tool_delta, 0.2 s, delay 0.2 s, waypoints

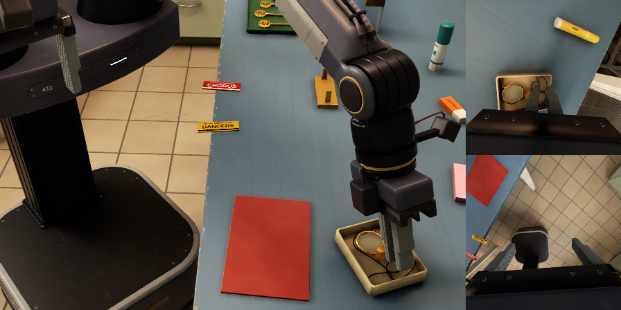R -226 361 498, 0 100 0, -77 0 -64, 110. L 211 561 447, 21 91 -34, 28 -39 -88, 14. Camera 1396, 0 66 75, 100 -1 0

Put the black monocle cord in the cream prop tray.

R500500500500500500500 L502508482500500501499
